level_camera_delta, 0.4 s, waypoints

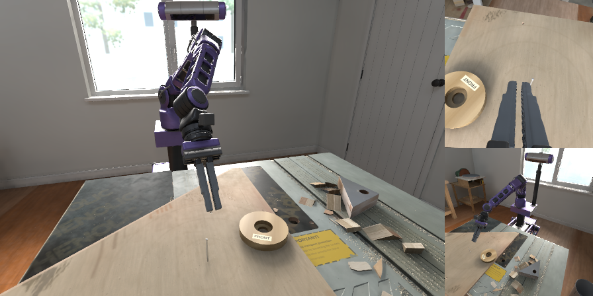R -23 265 376, 22 72 -66, -95 0 -32, 6. Camera 379, -1 36 93, 100 1 0

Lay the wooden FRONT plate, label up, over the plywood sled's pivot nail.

R555509515500494500545
